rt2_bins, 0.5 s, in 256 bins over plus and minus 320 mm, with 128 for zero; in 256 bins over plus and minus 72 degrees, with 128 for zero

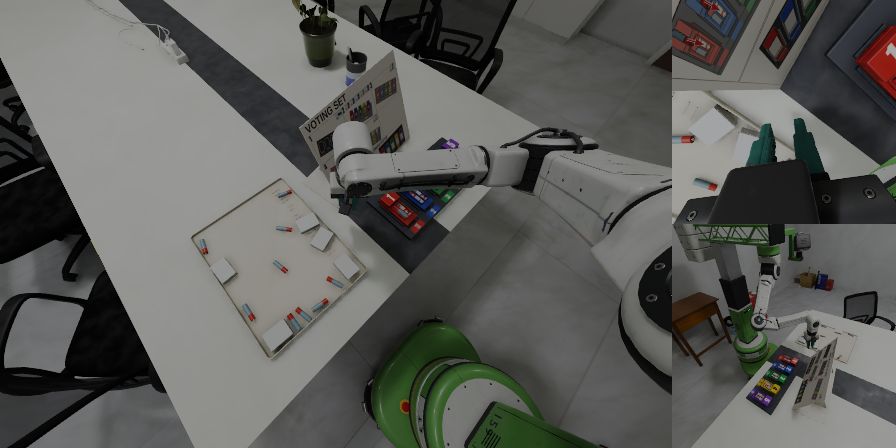R 703 -85 101, 0 0 -100, -65 -76 0, 23. Base. Head -42 65. Camera 487 154 658, 31 -28 -91, -67 -74 0

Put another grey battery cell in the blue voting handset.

0 171 159 128 129 128 57 191 128 128 128 128 128
